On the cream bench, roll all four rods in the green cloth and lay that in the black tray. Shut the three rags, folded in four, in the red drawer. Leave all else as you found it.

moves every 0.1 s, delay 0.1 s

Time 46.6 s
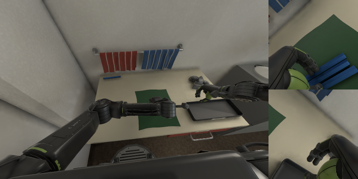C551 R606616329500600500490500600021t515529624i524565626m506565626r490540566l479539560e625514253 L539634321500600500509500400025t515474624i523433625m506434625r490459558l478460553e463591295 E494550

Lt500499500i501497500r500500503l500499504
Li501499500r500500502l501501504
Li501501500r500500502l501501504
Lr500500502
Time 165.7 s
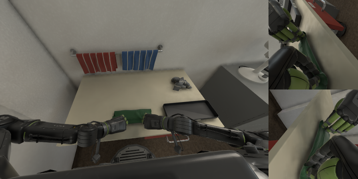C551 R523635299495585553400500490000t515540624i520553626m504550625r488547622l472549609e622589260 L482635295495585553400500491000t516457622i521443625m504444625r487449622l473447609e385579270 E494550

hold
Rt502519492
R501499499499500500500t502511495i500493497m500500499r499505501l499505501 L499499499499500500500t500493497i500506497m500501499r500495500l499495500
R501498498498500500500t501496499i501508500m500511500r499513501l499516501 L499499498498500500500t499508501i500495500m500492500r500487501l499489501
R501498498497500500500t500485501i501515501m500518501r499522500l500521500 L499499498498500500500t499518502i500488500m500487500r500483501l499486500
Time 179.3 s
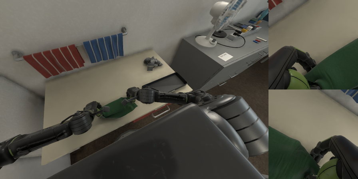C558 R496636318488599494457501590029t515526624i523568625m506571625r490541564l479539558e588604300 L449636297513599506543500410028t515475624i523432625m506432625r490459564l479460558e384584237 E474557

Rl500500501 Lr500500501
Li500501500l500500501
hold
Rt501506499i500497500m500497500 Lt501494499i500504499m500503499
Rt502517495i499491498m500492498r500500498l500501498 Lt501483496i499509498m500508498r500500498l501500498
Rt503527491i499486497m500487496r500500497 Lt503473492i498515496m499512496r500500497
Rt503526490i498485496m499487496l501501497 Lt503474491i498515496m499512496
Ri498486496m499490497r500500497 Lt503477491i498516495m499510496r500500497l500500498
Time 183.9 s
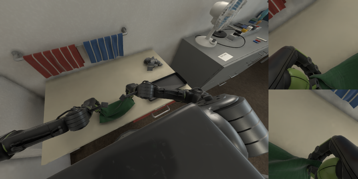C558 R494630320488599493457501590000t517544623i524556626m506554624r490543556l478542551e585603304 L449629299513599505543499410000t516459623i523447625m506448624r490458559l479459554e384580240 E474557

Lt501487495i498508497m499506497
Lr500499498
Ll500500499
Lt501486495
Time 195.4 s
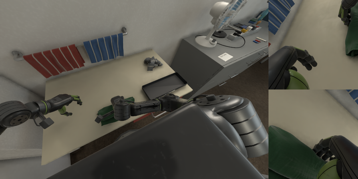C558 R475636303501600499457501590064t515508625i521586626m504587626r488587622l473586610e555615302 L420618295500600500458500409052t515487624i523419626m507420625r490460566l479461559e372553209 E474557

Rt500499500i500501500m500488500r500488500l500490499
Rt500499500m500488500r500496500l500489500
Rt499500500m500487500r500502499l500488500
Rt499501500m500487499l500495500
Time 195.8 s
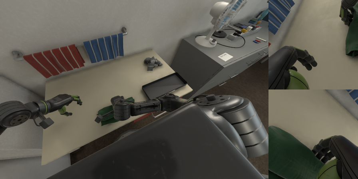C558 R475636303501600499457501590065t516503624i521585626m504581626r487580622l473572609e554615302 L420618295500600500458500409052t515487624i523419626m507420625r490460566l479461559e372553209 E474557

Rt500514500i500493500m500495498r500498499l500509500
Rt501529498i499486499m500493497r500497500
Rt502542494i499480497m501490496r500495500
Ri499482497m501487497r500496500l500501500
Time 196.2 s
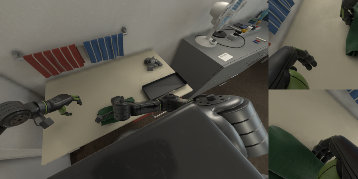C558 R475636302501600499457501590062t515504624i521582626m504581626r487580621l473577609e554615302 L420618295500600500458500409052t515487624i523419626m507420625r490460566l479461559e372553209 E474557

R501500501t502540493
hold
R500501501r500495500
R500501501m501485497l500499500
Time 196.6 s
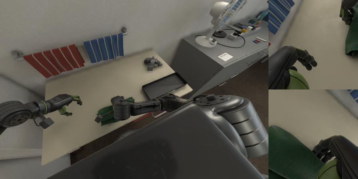C558 R475636302501600498457502590062t516505624i521582625m504581625r487580621l472577609e554615302 L420618295500600500458500409052t515487624i523419626m507420625r490460566l479461559e372553209 E474557

hold
R500501502
hold
R500500502
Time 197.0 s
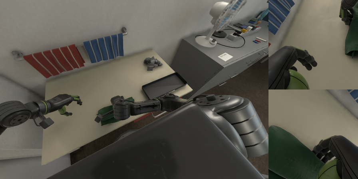C558 R475636303501600498457502590062t516505624i521581625m504581625r487580622l472576609e554615302 L420618295500600500458500409052t515487624i523419626m507420625r490460566l479461559e372553209 E474557

hold
R500501502
hold
R500500502
hold
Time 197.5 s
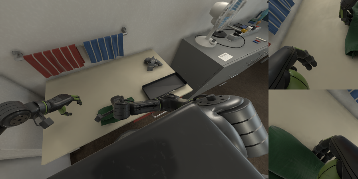C558 R475636303501600498457502590062t516504624i521581625m504581625r487580622l472576609e554614302 L420618295500600500458500409052t515487624i523419626m507420625r490460566l479461559e372553209 E474557

R500501502
R500501502
hold
R500500502
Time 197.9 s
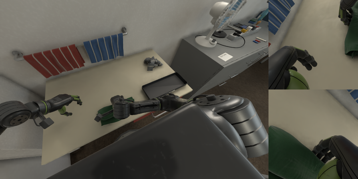C558 R475636304501600498457502590062t516504624i520581625m504581625r487580622l472576609e554614303 L420618295500600500458500409052t515487624i523419626m507420625r490460566l479461559e372553209 E474557

R500500503
hold
R500501502
R500501502
Ri500482497
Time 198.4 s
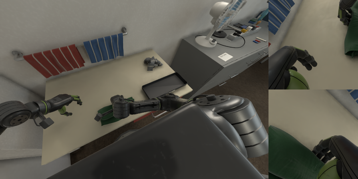C558 R475636304501600498457502590062t516504624i520581625m504581625r487580622l472576609e554614303 L420618295500600500458500409052t515487624i523419626m507420625r490460566l479461559e372553209 E474557

Rr501495499
hold
Rm500486497
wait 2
R500500501
R501499501
R501497501
R501495500
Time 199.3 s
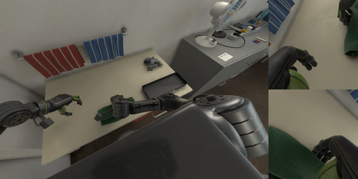C558 R474636304501600498457502590061t516504624i521581625m504580625r488579621l472576609e554614303 L420618295500600500458500409052t515487624i523419626m507420625r490460566l479461559e372553209 E474557

R500493500
R500494500t501541492i500482497m501486497
R501496501t502541492i500481497m501485497r500496500l500498500
R501498501t502540491i500479497m501484497r500496500l500496500
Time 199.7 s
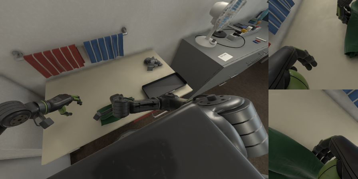C558 R474633305501600499457501590056t516508624i521580625m504578625r488577621l472576609e552614303 L420618295500600500458500409052t515487624i523419626m507420625r490460566l479461559e372553209 E474557

R500496502t502521493i500485497m500486498r500497500l500489500
R500494502i499485496m500487498r500496500l500489500
R500494502t501517494i499484496m500487498l500491500
R500496502t501517493i499486496m500488497r500497500l500493500
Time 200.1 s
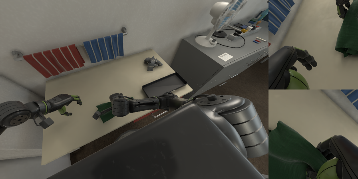C558 R474631305501600499457502590009t517539620i521563623m504563624r488573621l472567610e552614304 L420618295500600500458500409052t515487624i523419626m507420625r490460566l479461559e372553209 E474557

R500497502t501514495i500489497m500491498r500497500l500494500
Rt500509497i500491498m500492498l500494500
Rt500503499i501494499m501494499
R501499500t499502500i500495499l501496500
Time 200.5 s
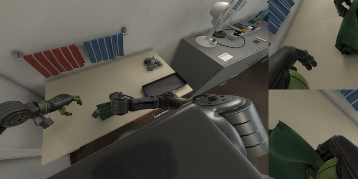C558 R474630306501600499457502590002t517541620i520558623m504557624r488569621l472559610e551613304 L420618295500600500458500409052t515487624i523419626m507420625r490460566l479461559e372553209 E474557

Rt499500501i500497500m500495499
Rt499498502i500499501m500497500l501497500
Rt499497501i500500501
Rt499498501m500497500r500501500l500498499
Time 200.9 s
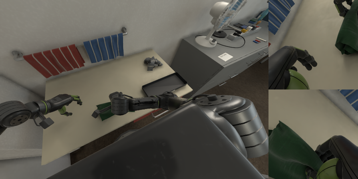C558 R474630306501600499457502590003t517537622i521557624m504554625r488568621l473555610e551613304 L420618295500600500458500409052t515487624i523419626m507420625r490460566l479461559e372553209 E474557

Rt499498501l500498499
Rt499498501m500498500
Rr500501501l500499500
Rl500499500
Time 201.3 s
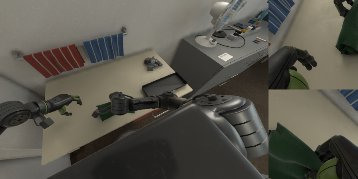C558 R474630306501600499457502590007t516533624i521557625m504553625r488569621l473553609e551613304 L420618295500600500458500409052t515487624i523419626m507420625r490460566l479461559e372553209 E474557

hold
hold
Rt499500500r500499500 Lt500499500i500501500m500501500
L502499500501502500500t500493500i500507500m500507500
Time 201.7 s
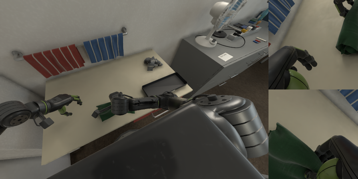C558 R474630306501600499457502590008t515532624i521557625m504553625r488570622l472552609e551613304 L420618295500600500458500409052t515487624i523419626m507420625r490460566l479461559e372553209 E474557

Ri500500501 L502500501502504499500t500492499i500504499m500504499r500500499
L502501502504506498500t500496500i500504500m500504500r501500500
Rr500499500l500499500 L502501502506508498500t500497500i500505500m500505500
Rt500501500m500498500 L503502502506511497500t500498500i500504500
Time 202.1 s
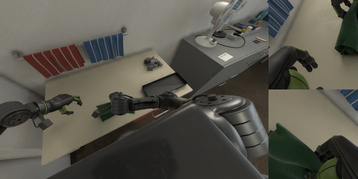C558 R474630306501600499457502590009t515532624i521558626m504553625r488569622l472552609e551613304 L420618295502600503453504412041t515480624i523424625m506424625r490460566l479461559e372553208 E474557

L504503502507512496500t500497500i500505500m500505500
L504503503507512495500i500502500m500502500r499500500
Ri500499500l500499500 L503503503507512495500t501487498i500507499m500506498r499500498l500500499
L503503503507512494500t500498500i500501500m500501500r499500500l500500501
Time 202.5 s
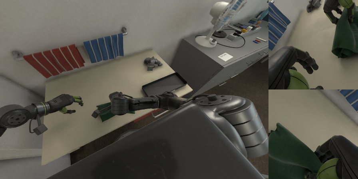C558 R474630306501600499457502590009t515531624i521558626m504552626r488568622l472551609e551613304 L422620297510599512440516422034t515478624i523429625m506430625r491460566l479461559e372555207 E474557

L504504503507513494500t500494499i500504499m500503499r500500499l500500499
Rt500502500 L504504503506513494500t499505501i500497500m500497501r500500501l500500501
Rm500498500 L505504503506512493500
Ri500499499 L505504502506512493500i500497501
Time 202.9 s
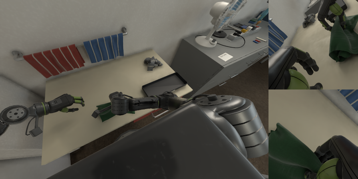C558 R474630306501600499457502590009t515531625i521557626m504552626r488568622l472550609e551613304 L423621299522596519429529436025t515472623i523433625m506432624r490460565l479461559e373559208 E474557

Ri500498499l500499500 L505504502506512493500
Rt500503500m500497499 L505505502505512492500
L505505501505512491500
L506505501505512491500
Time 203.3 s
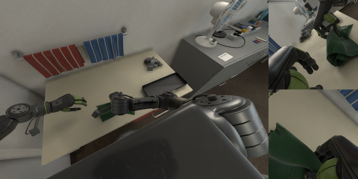C558 R474630306501600499457502590008t515531625i521556625m504552626r488568622l472550609e551613304 L425624300537590522423543453031t515476624i523430626m506430625r490460566l479461560e374566211 E474557

Rt500503499 L506506501505511492500
Ri500498500m500497499 L506505501504510492500
L506504501503509493500e508519511
L505503500502507495500e507517507
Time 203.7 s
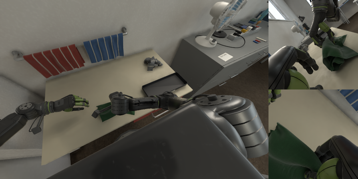C558 R474630306501600499457502590007t515532625i521556625m504551626r488568622l472550609e551613304 L428626300552583521423556469031t515476624i523430626m506430625r490460566l479461560e376574217 E474557

L503503499501504497500e505512505
L502501499501502498500
hold
L501499500
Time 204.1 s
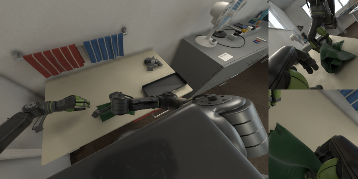C558 R474630306501600499457502590006t515532625i521555626m503551626r488568622l472550609e551613304 L429627300559579519425562476031t515476624i523430626m506430625r490460566l479461560e379579219 E474557

hold
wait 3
L502499500
hold
hold
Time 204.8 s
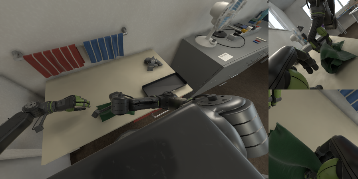C558 R474630306501600499457502590006t515532625i521555626m503551626r488568622l472550609e551613304 L429627301559579519425562476031t515476624i523430626m506430625r490460566l479461560e379579219 E474557

hold
Rt501511497i500495498m501496498r500498499
R500500500t502522493i500489496m501493497r500497499
R500500500500500501500t504533486i499484493m501489495r500496499
Rt504534484i499483492m501488494r500497499
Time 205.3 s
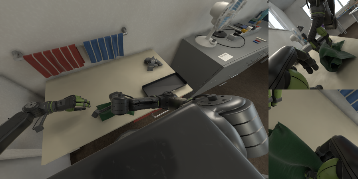C558 R474630306501600499457502590003t516535624i521554625m504551626r488567621l472550609e551613304 L430627301559579519425562476031t515476624i523430626m506430625r490460566l479461560e379579220 E474557

Ri498482492r500497499
Rt503532484i499481491
Rt503532484m502488494
Rt501533484i493482492m502488494r500499500l501499500
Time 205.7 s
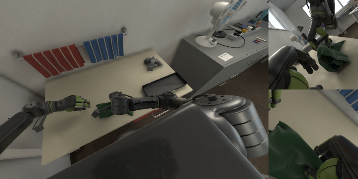C558 R473630306500600499457501590000t518537624i527553625m503550626r488563620l472550609e551613304 L429627301559579519425562476031t515476624i523430626m506430625r490460566l479461560e379579220 E474557

hold
Ri497480491m502487493r500499500
Rt501530485i501481491m499488493
Rt500526488i501483493m499489494
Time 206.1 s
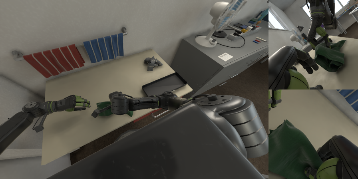C558 R473629306500600499457501590000t518538624i518554625m506550627r488562620l472549609e551613304 L430627301559579519425562476031t515476624i523430626m506430625r490460566l479461560e379579220 E474557

Rt500527488
Rt500528487i499482492r500499500
R502502499t501529486i503481492m501489494
Rt500530486m500488494
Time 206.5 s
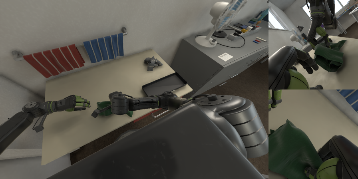C558 R473629306500600499457501590000t519539624i518554626m505549626r488562620l473549609e551613304 L430627301559579519425562476031t515476624i523430626m506430625r490460566l479461560e379579220 E474557

Rt497525489i497484493m498490495
Rt497520492i499486494m498491495
Ri500486495r500501501
Rt498521492r500500501
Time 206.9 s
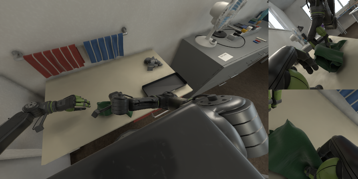C558 R473629306500600499457501590000t520539624i519554626m502548626r487561620l473549609e551613304 L430627301559579519425562476031t515476624i523430626m506430625r490460566l479461560e379579220 E474557

Rt498522491i499485494
Rt498523490i499484494r500498500
Rt498525489i499484493
Ri498483493m503492496r501497499
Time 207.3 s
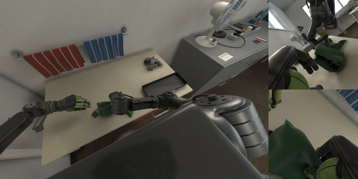C558 R473629306500600499457501590000t520538624i521554626m502548626r487562621l473549609e551613304 L430627301559579519425562476031t515476624i523430626m506430625r490460566l479461560e379579220 E474557

Rt498527488m503491495
Rt499528487i499482492
Ri503481492r500499500
Rt499523490i503484494m500491495
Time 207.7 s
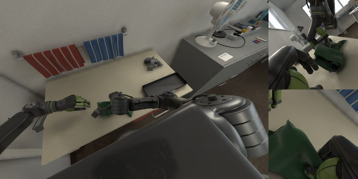C558 R473629306500600499457501590000t520539624i516554626m505548626r488559620l473549609e551613304 L430627301559579519425562476031t515476624i523430626m506430625r490460566l479461560e379579220 E474557

Rt498518493i503487495m499493496r500501501
Rt496512496i502490497m499494497
Rt496506498i503493498m499496498
Rt496507498
